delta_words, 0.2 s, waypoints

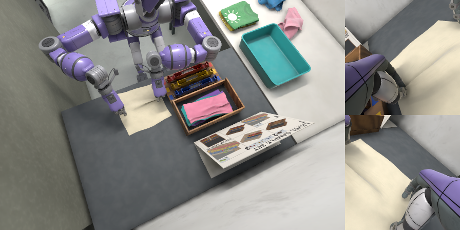R -233 894 330, 0 100 0, 54 0 -84, 38, tips 15 11 124, 15 83 126, 7 44 74, -10 41 66. L -47 918 412, -1 100 1, -28 -1 96, 0, tips 16 -51 121, 16 -65 125, 6 -45 63, -10 -43 56. Base. Camera 933, 4 95 32, 100 -4 0

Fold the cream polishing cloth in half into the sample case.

R right 0 open 1t500500500i500500500m500500499r500500500 L up 2 near 1 tipaway 0t502486493i503521492m500500500r500500500
